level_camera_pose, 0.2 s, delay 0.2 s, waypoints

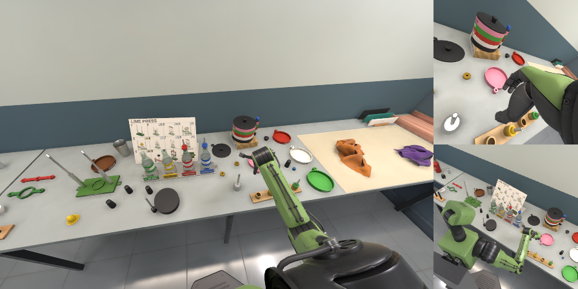R 213 611 469, 0 100 0, 49 0 87, 55, tips 15 12 124, 24 82 125, 7 82 125, -10 40 66. Base. Camera 783, 0 69 73, 100 0 0
R553653367500600500549500587055t500500500i500500500m500500500r500500500 B500500500

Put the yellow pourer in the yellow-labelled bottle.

R574664352500600500578500562055r500500499
